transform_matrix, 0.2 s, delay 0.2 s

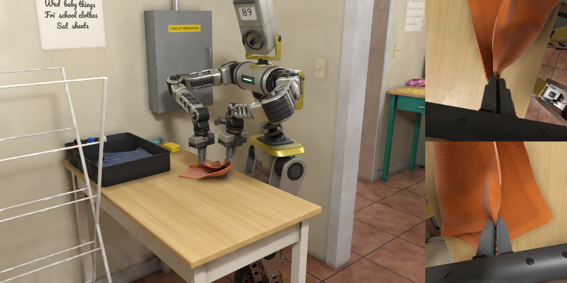R 309 -41 53, 0 0 -100, 94 35 0, 4. L 256 129 108, 6 -20 -98, -97 -26 0, 3. Base. Camera 901 1529 631, -36 -89 -28, -92 38 -1
right matrix: -0.348 0.937 -0.002 0.309 0.937 0.348 0.001 -0.041 0.002 -0.001 -1.000 0.053; gripper: 0.004
left matrix: 0.253 -0.966 0.058 0.256 -0.945 -0.260 -0.198 0.129 0.206 -0.005 -0.978 0.108; gripper: 0.003
base: 0.000 0.000 0.000

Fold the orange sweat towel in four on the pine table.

right matrix: -0.309 0.951 -0.001 0.324 0.951 0.309 0.003 -0.034 0.003 0.000 -1.000 0.114; gripper: 0.000
left matrix: 0.256 -0.966 0.029 0.272 -0.959 -0.257 -0.116 0.141 0.119 0.002 -0.993 0.135; gripper: 0.000
